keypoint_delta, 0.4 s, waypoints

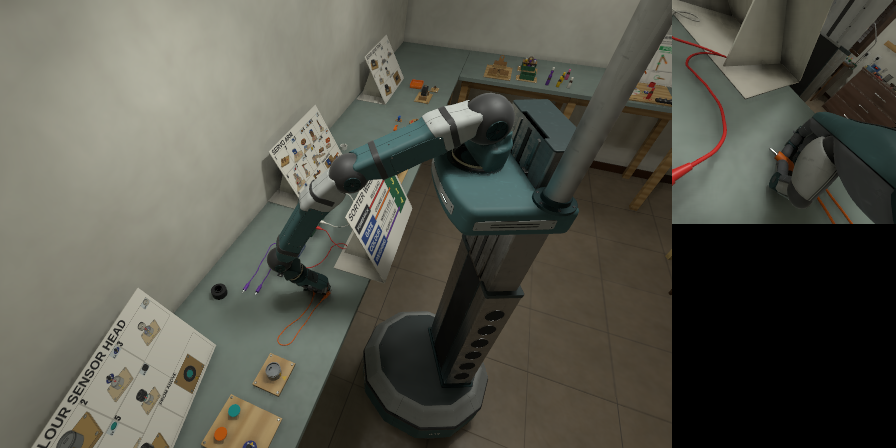R -73 1047 746, -9 98 15, 99 10 -9, 0, tips 18 35 105, 19 56 106, 6 43 72. Base. Camera 1043, 0 70 72, 100 0 0

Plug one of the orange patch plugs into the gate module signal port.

R500500500500500500500500500t502510495i502488494m500500495 B500500500
